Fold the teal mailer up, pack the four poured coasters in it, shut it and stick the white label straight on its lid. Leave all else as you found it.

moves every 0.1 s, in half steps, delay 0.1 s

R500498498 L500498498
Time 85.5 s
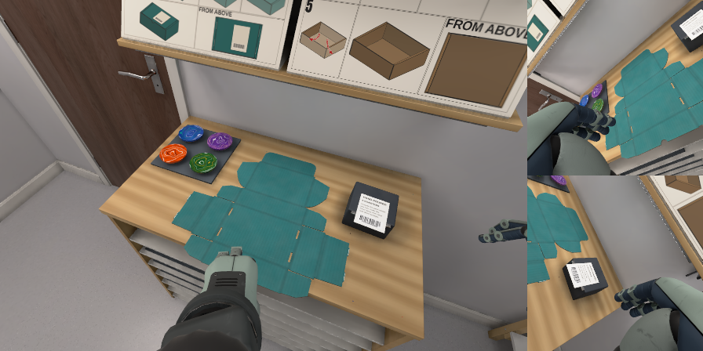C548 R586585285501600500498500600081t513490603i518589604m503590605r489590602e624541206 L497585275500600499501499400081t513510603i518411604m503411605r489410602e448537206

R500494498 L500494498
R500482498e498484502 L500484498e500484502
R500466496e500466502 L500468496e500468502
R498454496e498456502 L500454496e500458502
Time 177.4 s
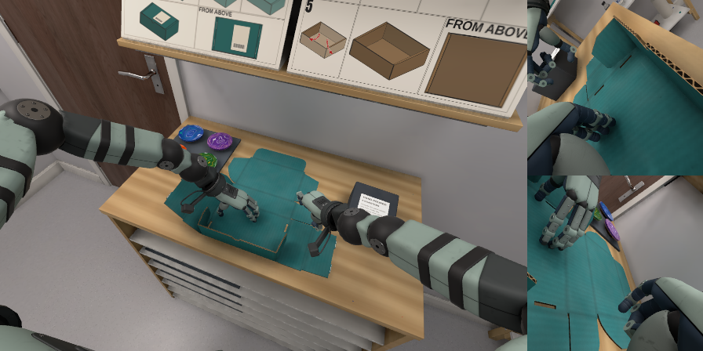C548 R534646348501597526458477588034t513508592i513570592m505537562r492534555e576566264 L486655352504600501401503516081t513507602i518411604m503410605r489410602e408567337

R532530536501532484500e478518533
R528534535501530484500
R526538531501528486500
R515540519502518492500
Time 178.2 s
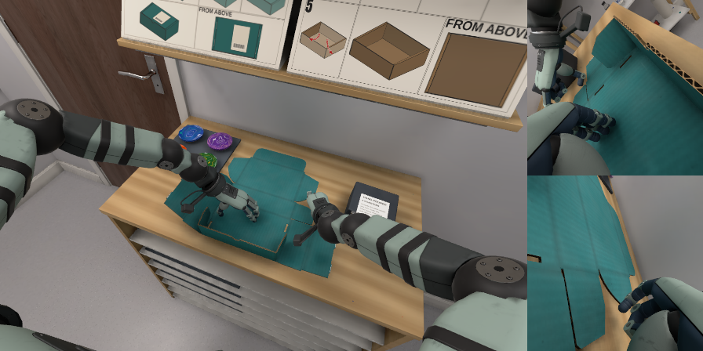C548 R541658357520595525479480596033t512508592i513570592m505537562r492534555e569574273 L486655352504600501401503516081t513507602i518411604m503410605r489410602e408567337

hold
hold
Rt501499500 Lm500497501
hold
Rt502499500
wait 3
Lm499497500
Rt501499501
Lt499499500
hold
hold
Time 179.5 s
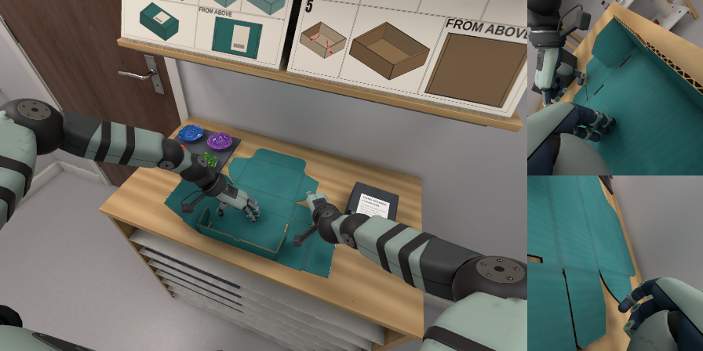C548 R541658357520595524479480596033t513508592i513570592m505537562r492534555e569574273 L486655352503600501401503516081t513507602i518411604m503410605r489410602e408567337

Lm499498501
hold
R502508500
R502510500
R502510500t501500501
hold
Lt500499501
Lm500498502
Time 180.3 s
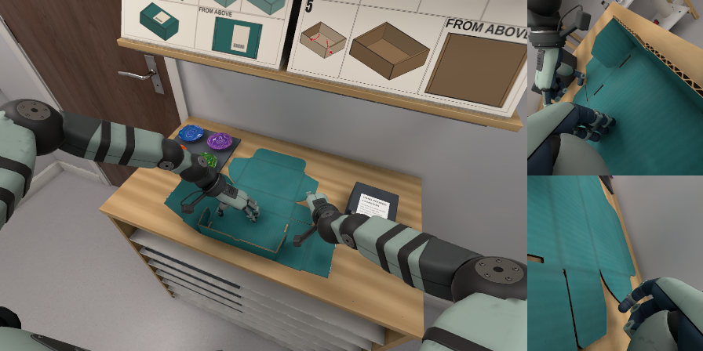C548 R541658356520595524479480596033t512509591i513570592m505537562r492534555e569574274 L486655352503600501401503516081t513507602i518411604m503410605r489410602e408567337

hold
Lt501499500
Rt502498502 L496524496
Lm500497501
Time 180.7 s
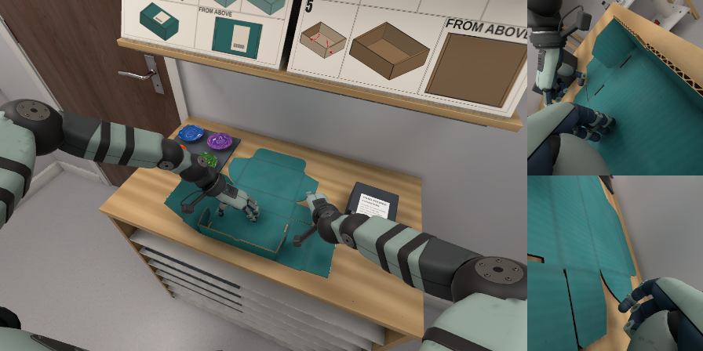C548 R541658356520595524479480596033t512508592i513570592m505537562r492534555e569574274 L486655352504600502401503516081t513507602i518411604m503410606r489410602e408567337

hold
hold
hold
hold
Lm500497500
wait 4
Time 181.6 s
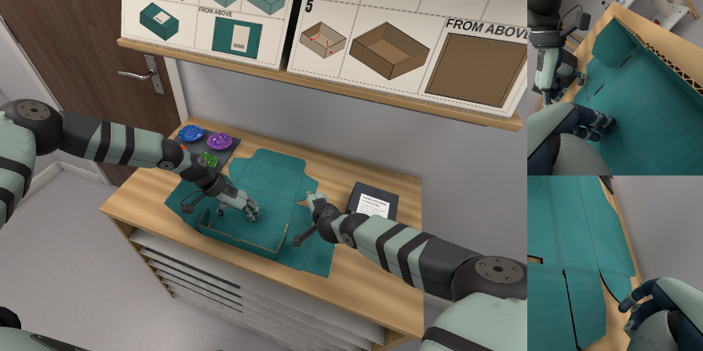C548 R541658357520595524479480596034t513508592i513570592m505537562r492534555e569574274 L486655352503600502401503516081t513507602i518411604m503410605r489410602e408567337

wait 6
Lt501499500
hold
hold
Lm500498501
hold
hold
hold
hold
Rt503498502
hold
hold
R500510500
R490508504
R480506507
R482506505t503499501
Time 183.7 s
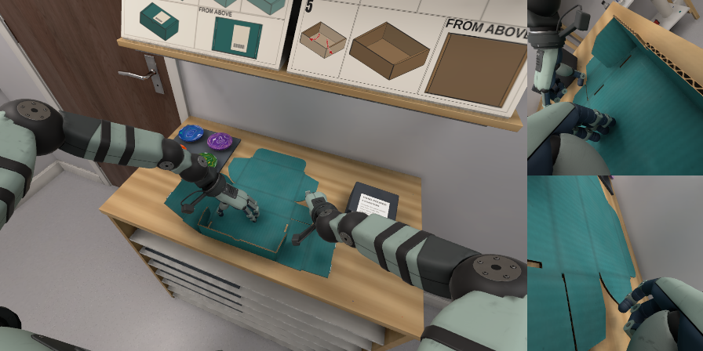C548 R539658358520595524479480596034t512507593i513570592m505537562r492534555e568574275 L486655352503600501401503516081t513508602i518411604m504410605r489410602e408567337

R490508500502500502500
R498504500507500516500t504500500
R502502498511500529500
R504502498516500537500e528536463 Lm500498502
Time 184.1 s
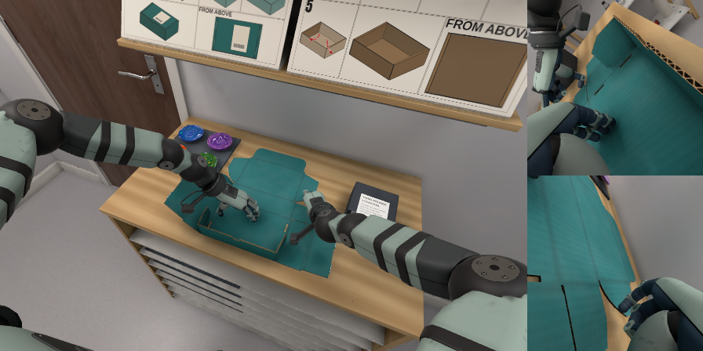C548 R538657357510596528481474595034t511507593i513570592m505537562r492534555e570575272 L487655352503600501401503516081t513508602i518411604m504410605r489410602e408567337

R502502498516500537500t506500500
R502500498516500537500t506500500
R502500500516500539500t506500500
R502502500516500539500 Lt500501501
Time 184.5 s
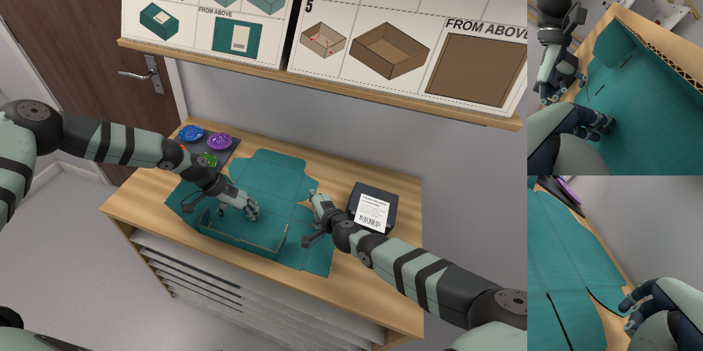C548 R539656357485591538490460591034t511507592i513570592m505537562r492534555e574582265 L487655352504600502401504516081t514507602i518411604m504411606r489410602e408568337

R500502498516500537500t507501500 Lt500500501m499496500
R498500498511500527500 Lt500498501
R496500498507500518500
R492496500t505500500 Lt500497501
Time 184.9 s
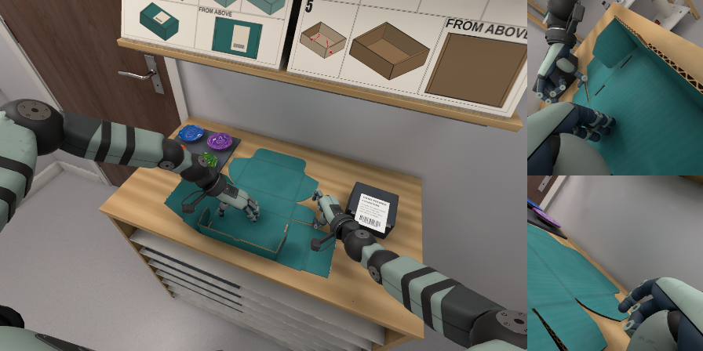C548 R540655357467583544498453588033t513508592i513570592m505537562r492534555e576586262 L487655352503600501401503516081t514507603i518411604m504412605r489410602e408567337

R490492500 Lt500498500m499495500
R490488502 Lm499495500
R488486503 Lt500499500
R488484503 Lm499495500
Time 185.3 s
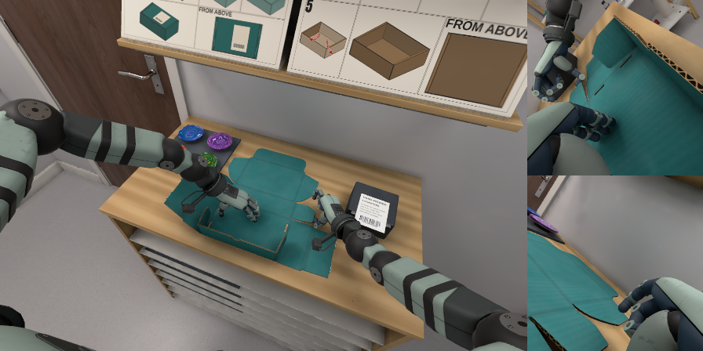C548 R539653357467583545499452588033t513508592i513570592m505537562r492534555e576585261 L487655352503600501401503516081t514507603i518411604m503411605r489410602e408567337

R486484505 Lt499499500
R484482505t505499500 Lm499494500
R480480505
R478482507
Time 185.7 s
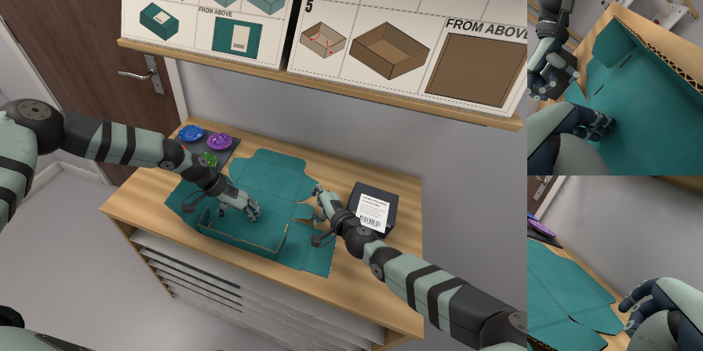C548 R538649358467583545499452588033t513509591i513570592m505537562r492534555e577583261 L487655352503600501401503516081t513507603i518411604m503411605r489410602e408567337

R476482509
R472484509 Lm500494501
R475482511502502502500e496502504
R475482511t500499500
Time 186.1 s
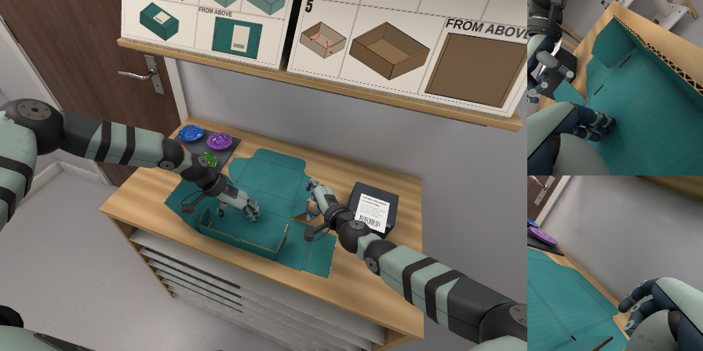C548 R532645360466582545499452588034t517508592i513570592m505537562r492534555e576582263 L486655352503600501401503516081t513506603i518411604m503410605r489410602e408567337

R473488511t499500500
R469492514t498500500
R467496514t498501500
R465504516t498501500
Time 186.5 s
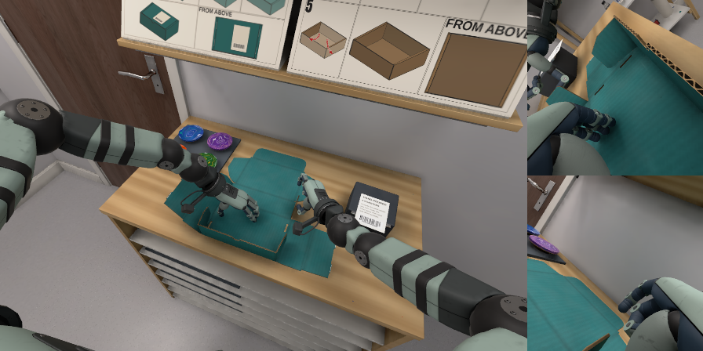C548 R526643362466582546500451587034t515507592i513570592m505537562r492534555e574582266 L486655352503600501401503516081t513506603i518411604m503410606r489410602e408567337

R465510516t498501500
R467518514
R471522511 Lm499494500
R475528511t499500500
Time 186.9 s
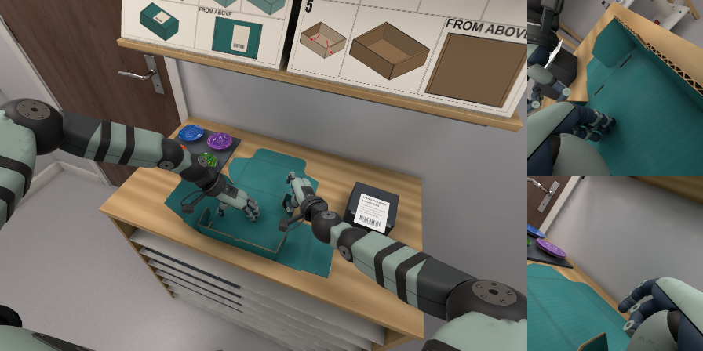C548 R518646365466582546500451587033t513508592i513570592m505537562r492534555e569584271 L486655352503600501401503516081t513506603i518411604m503410606r489410602e408567337

R480530509
R486524507
R494516502 Lm499494499
hold
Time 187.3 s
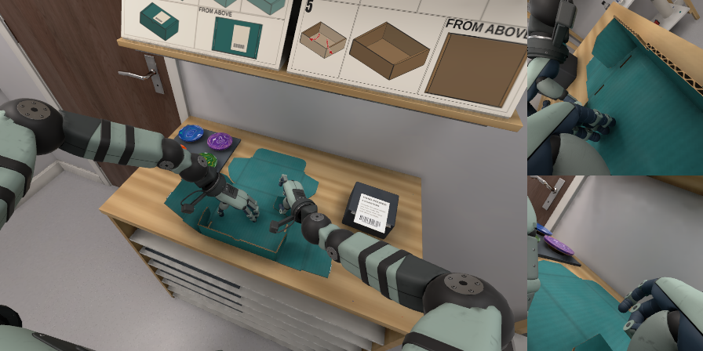C548 R515651367466582546500451587033t512508592i513570592m505537562r492534555e566588274 L486655352503600501401503516081t513506603i518411604m503410606r489410602e408567337

R504500500
R516482495 Lm500494500
R531466488
R543468484t501499501e531478470
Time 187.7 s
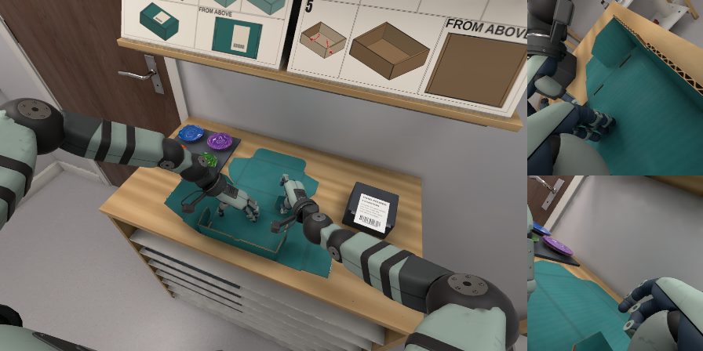C548 R518647365466582546500451587033t512508592i513570592m505537562r492534555e569585272 L486655352503600501401502516081t513506603i518411604m503410605r489410602e408567337

R547480482e528486469
R547494482t501499500e523492473
R551502479e521492473
R562494467498498498500t500500499e530488456
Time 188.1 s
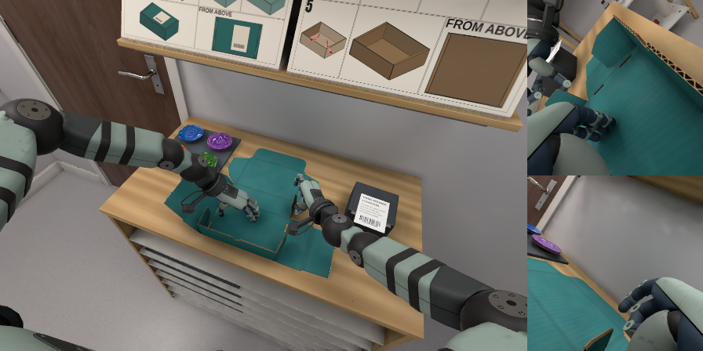C548 R528645361466582546500451587034t513508592i513570592m505537562r492534555e574582265 L486655352503600501401503516081t513506603i518411604m503410605r489410602e408567337

R574484452496498492500
R561494443491494482500
R541512440485492475500
R527524443483490471500
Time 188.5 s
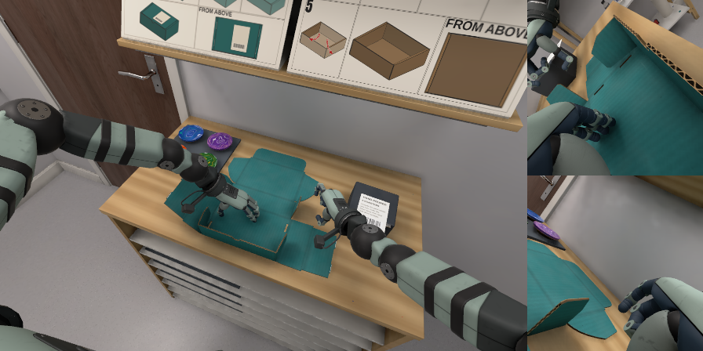C548 R541644349475588539491458590034t513508592i513570592m505537562r492534555e581576254 L487655352503600502401503516081t513506603i518411604m503410605r489410602e408567337

R525528445482490469500
R523528445482490469500
R523528443482492469500
R521530445483492471500
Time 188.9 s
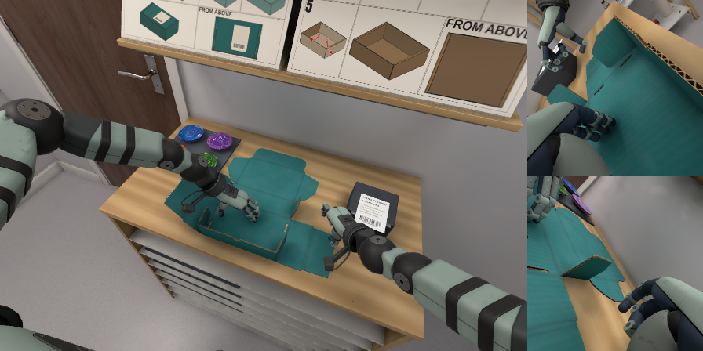C548 R546650337494596527477473593034t513508592i513570592m505537562r492534555e583571250 L487655352503600501401503516081t513506603i518411604m503410605r489410602e408567337

R520534451483492473500
R511538469489494483500
R503538488
R500526500
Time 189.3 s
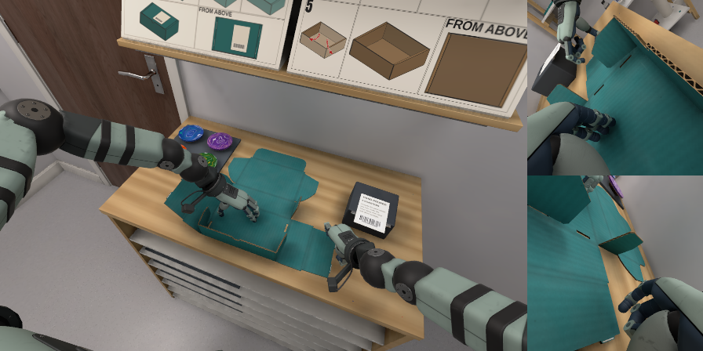C548 R549658329506598519470483594034t513508592i513570592m505537562r492534555e583570250 L487655352503600501401503516081t513506603i518411604m503410605r489410602e408567337

hold
Rt500500501
hold
hold
R502506500500500500500
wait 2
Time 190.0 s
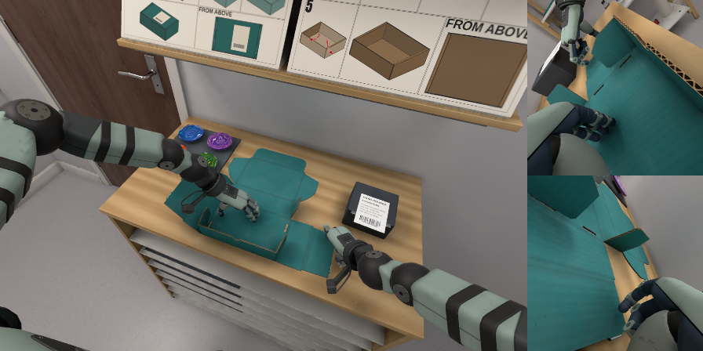C548 R549658330506598519470484594033t513508592i513570592m505537562r492534555e583570250 L486655352503600502401503516081t513506603i518411604m503410605r489410602e408567337

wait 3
Rt500498502
hold
hold
Lt501500500
Rt499498501
hold
hold
R502508500
hold
Lm500495501
hold
R500508502
R490506506
R485504511
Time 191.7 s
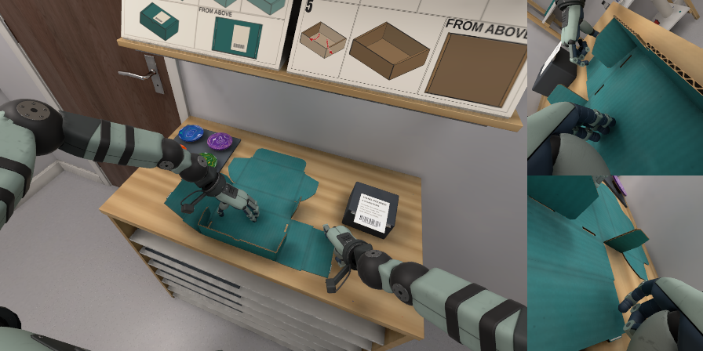C548 R549658330506598518470484594034t512507592i513570592m505537562r492534555e582570251 L486655352503600502401503516081t513506603i518411604m503410606r489410602e408567337

R487504511t501500501e496508508 Lm500495500
R496504504502500506500t502500501
R502502500507500520500 Lt499500500
R504500500514500531500t503501501
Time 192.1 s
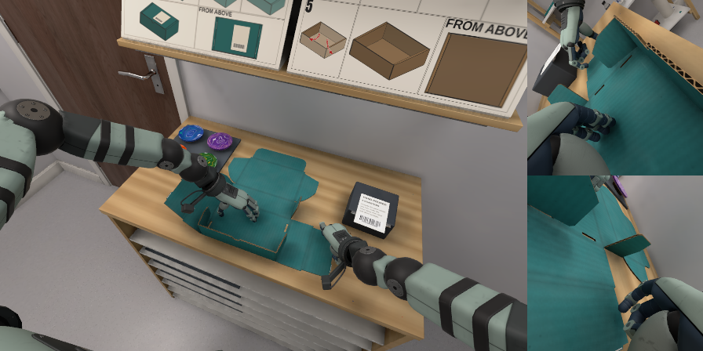C548 R547658331503598519470483594034t511507592i513570592m505537562r492534555e583572250 L486655352503600501401503516081t514506603i518411604m504410606r489410602e408567337

R504500500516500537500 Lm499495499
R504500498516500537500t504501501
R504500500516500537500
R504500500516500539500 Lm500494500
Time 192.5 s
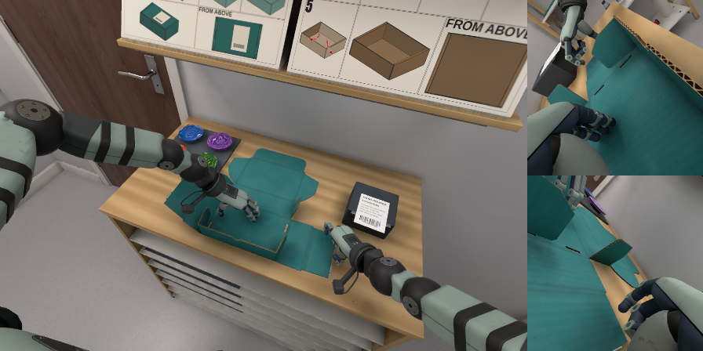C548 R547657331479593529477466591034t511507592i513570592m505537562r492534555e584577244 L487655352503600502401503516081t513507603i518411604m503411605r489410602e408567337

R502502498514500539500t504501500
R500502498514500535500
R498500500511500527500t504501500
R494496502507500518500
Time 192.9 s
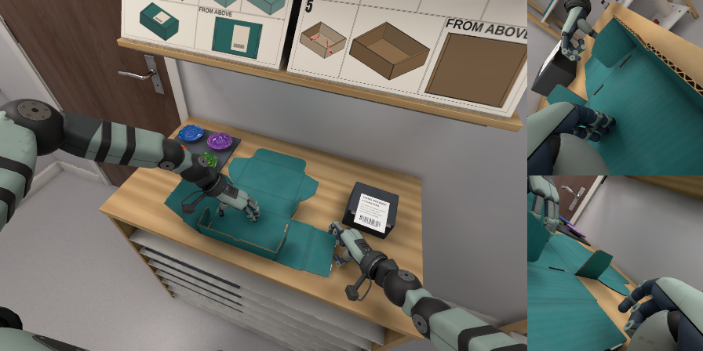C548 R548655331457582537487453587033t513508592i513570592m505537562r492534555e584583242 L487655352503600502401503516081t513507603i518411604m503411605r489410602e408567337

R494492502
R492488502
R492484502502500502500 Lt500499500
R490484504
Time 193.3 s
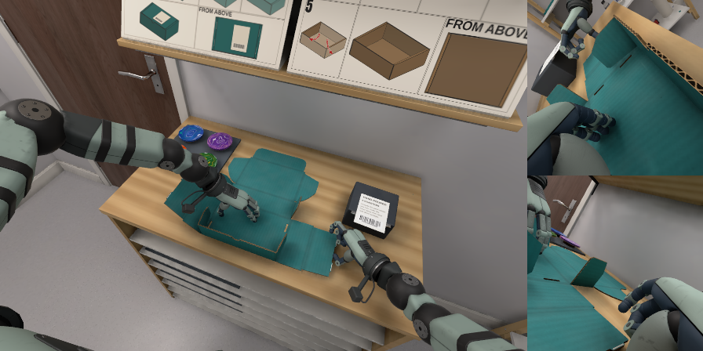C548 R548653331453579539489451587034t513508592i513570592m505537562r492534555e585583241 L487655352503600501401503516081t513507603i518411604m503411605r489410602e408567337

R488484505 Lm500493501
R486482507
R484482507
R480480509
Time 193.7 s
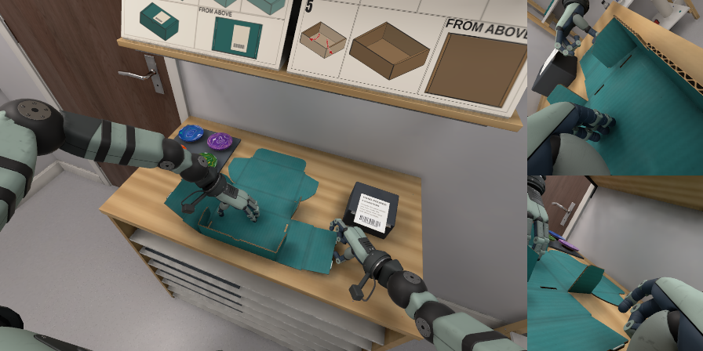C548 R547650331453579539489451586034t512507592i513570592m505537562r492534555e585581240 L487655352503600502401503516081t513507602i518411604m504411606r489410602e408567337

R476478509e500498500
R475478511t504502500e500500500
R473480513
Lm499493499
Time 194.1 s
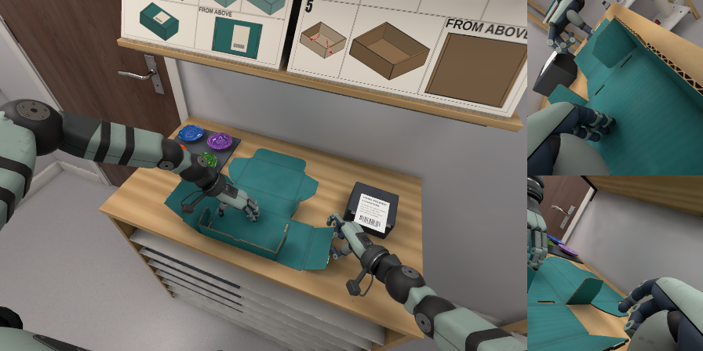C548 R543646332453579539489451586033t514508592i513570592m505537562r492534555e585580240 L487655352504600502401503516081t513506603i518411604m504410606r489410602e408567337

R514510495
R539530484t501501500
R543540484
R529538489t499500500
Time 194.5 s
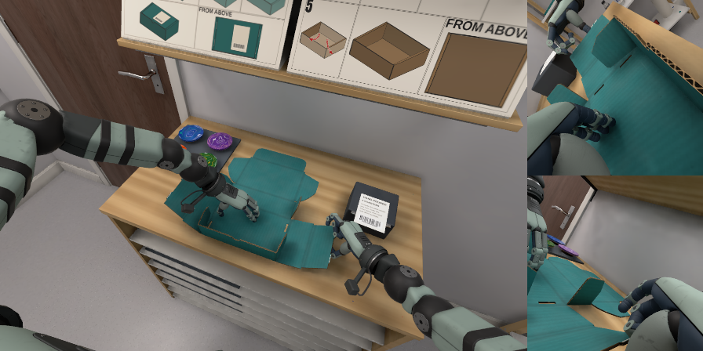C548 R547649331453579539489451586033t515509592i513570592m505537562r492534555e585582239 L486655352503600501401503516081t513506603i518411604m503409605r489410602e408567337

R512522495t498499500
R504506500
Rt498499500
Lm499495500
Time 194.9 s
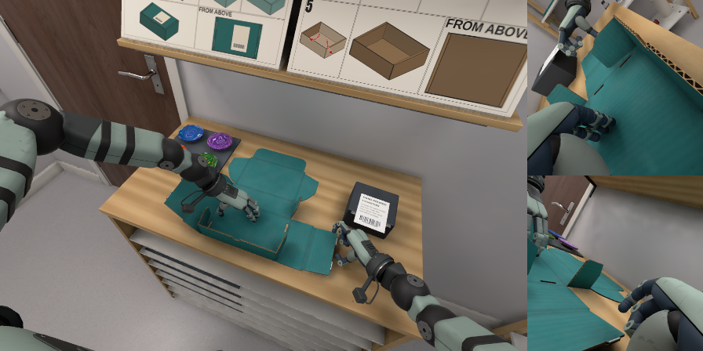C548 R549653330452579539489451586033t513508592i513570592m505537562r492534555e585583240 L487655352503600501401503516081t513506603i518411604m503410605r489410602e408567337

hold
hold
Lm500495500
R500502500
hold
hold
Lm499496500
hold
hold
hold
hold
Lm500496501
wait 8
Lm499497501
hold
hold
hold
hold
hold
hold
Lm500497500
hold
hold
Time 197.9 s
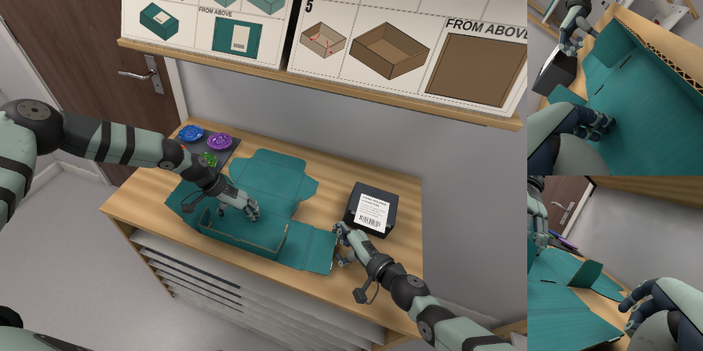C548 R549653330452579539489451586033t513508592i513570592m505537562r492534555e585583240 L487655352503600501401503516081t513507602i518411604m503410605r489410602e408567337

hold
hold
hold
Lm500497501
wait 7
Lm500497502
hold
hold
hold
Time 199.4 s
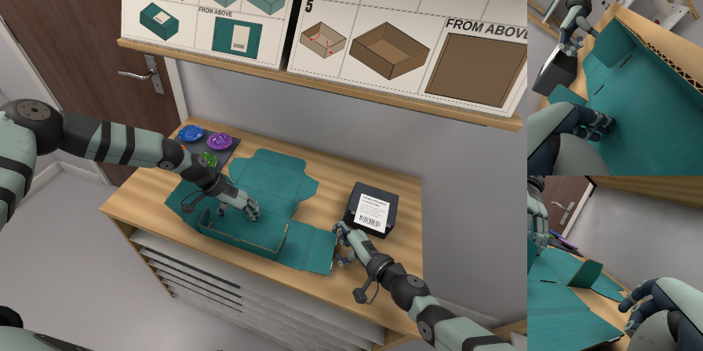C548 R549653330452579539489451586033t513508592i513570592m505537562r492534555e585583240 L487655352504600501401503516081t513506603i518411604m504410606r489410602e408567337

R502502502
Lm499498500
hold
R498502502t500503498i500497499
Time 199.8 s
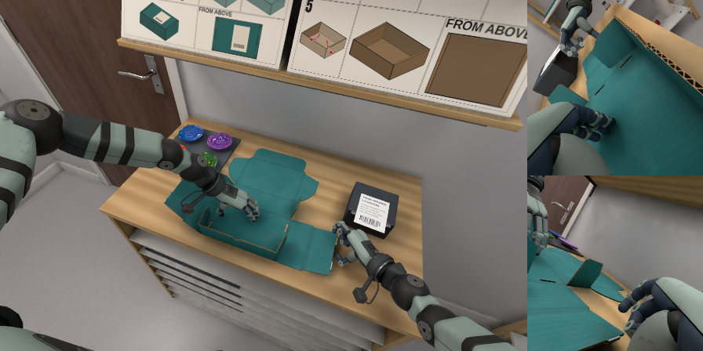C548 R549653330452579539489451586033t513508592i513570592m505537562r492534555e585583240 L487655352503600501401503516081t513507602i518411604m503410606r489410602e408567337

R494508502t500505498i500495499 Lt501500500
R486512507
R475508511t501504500i501495500
R469494514t500502500i500499500
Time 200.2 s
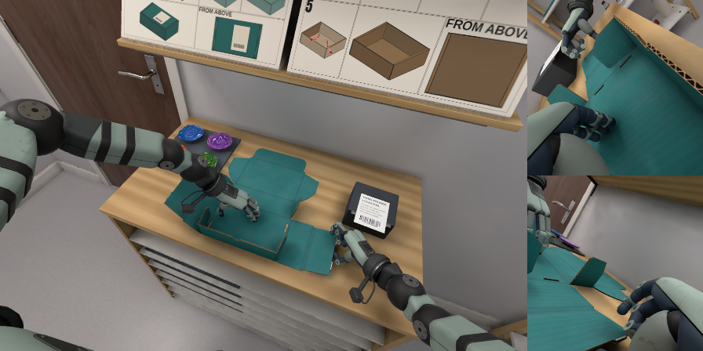C548 R546655332452579539489451586026t513513590i513565591m505537562r492534555e584584242 L487655352503600501401503516081t513507602i518411604m503410605r489410602e408567337

R475472511t501506499i501494498m500500499r500500499
R480456509t501512497i502489496m500500497r500500497
R480448507t502518495i503484493
R474446509t502513497i502489497m500500497
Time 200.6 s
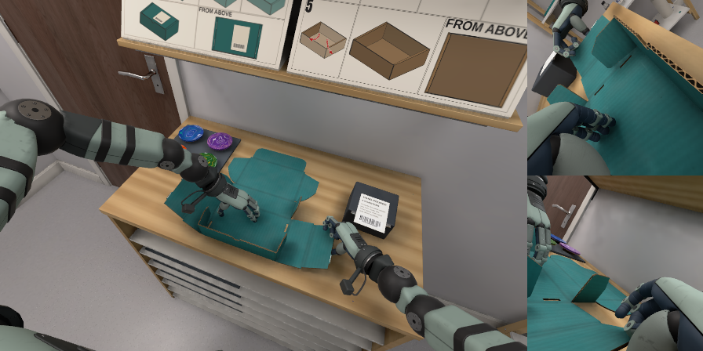C548 R541647333453579539489451586014t512519589i515555588m505537560r492534553e585580242 L487655352503600501401503516081t514507602i518411604m503410605r489410602e408567337

R469446514500500502500t502497501i499508504m500499503r500500502 Lm499497501
R463448518t503495502i498512506
R457450520t504495501i498511504r500500504e498484510
R449456521m500499502r500500502e497488516
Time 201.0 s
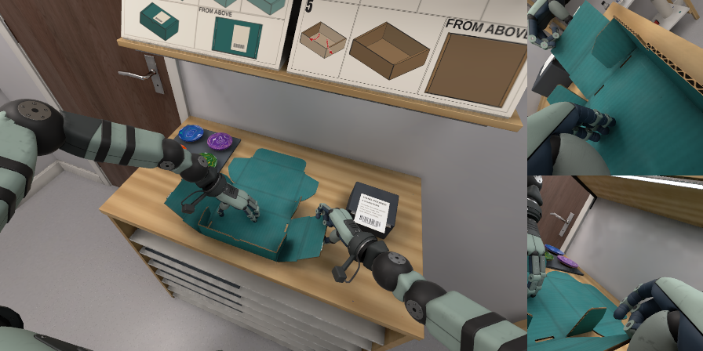C548 R534636336452579539489450586022t510515591i514561591m505537563r492534555e585575242 L487655352503600501401503516081t513507602i518411604m503411605r489410602e408567337

R443464523t506500499e493492526
R439470525t508501499
R437478525t509502498
R435486525t511504498
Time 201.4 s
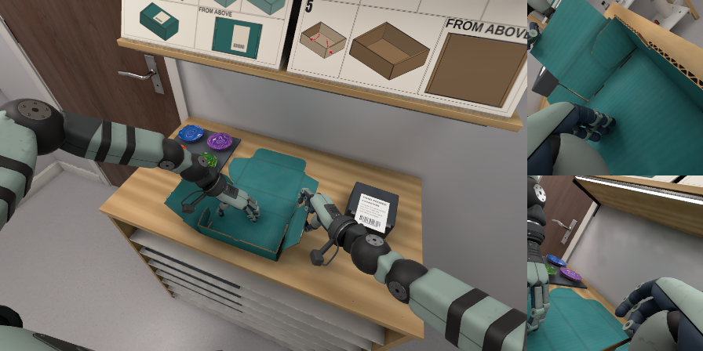C548 R522629341453579539489450586025t508512593i514562591m505537564r492534556e583574249 L487655352503600501401503516081t513507602i518411604m503411605r489410602e408567337

R435498525t511505497m499499499 Lm500496500
R457508518t505504498m500500499
R504504500
R543498484
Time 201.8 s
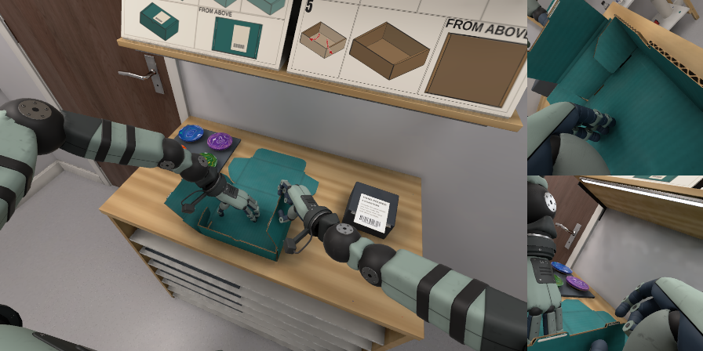C548 R514629344452579539489451586020t519517589i514562591m505536563r492534556e581574255 L487655352503600501401503516081t514507602i518411604m504410605r489410602e408567337

R561496475t500501500
R561502475t497500501
R557514479t497499501
R555524479t496499501 Lm500497501
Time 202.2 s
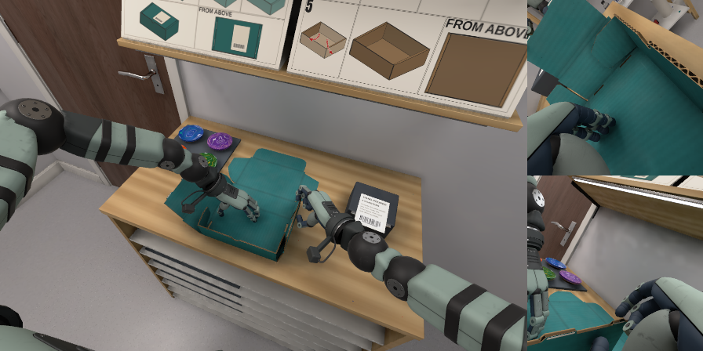C548 R526630339452578539489450586019t517518590i514562591m505536563r492534556e584573246 L487655352503600502401503516081t513507602i518411604m503410605r489410602e408567337

R555526479t496499501
R551516479500498496500
R543496482503494488500e507494470
R529476487505488478500e508484468
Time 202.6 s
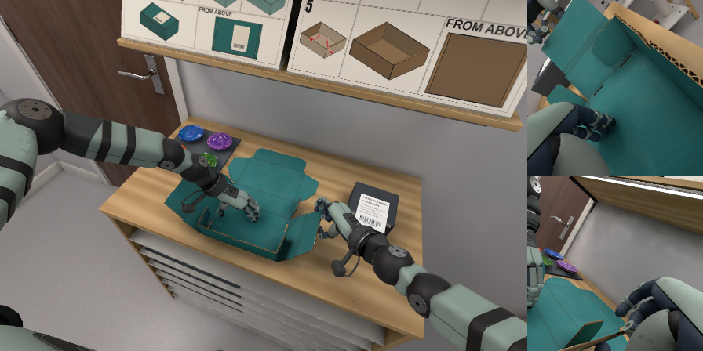C548 R537633335454580539486450585020t513517591i514562591m505536563r492534556e586573239 L487655352503600501401503516081t514507602i518411604m504410605r489410602e408567337

R510472494505484472500e503480488
R496476500507482470500e500476500
R490480504507480470500e497470512
R488482509505478472500e495472520 Lm499497501
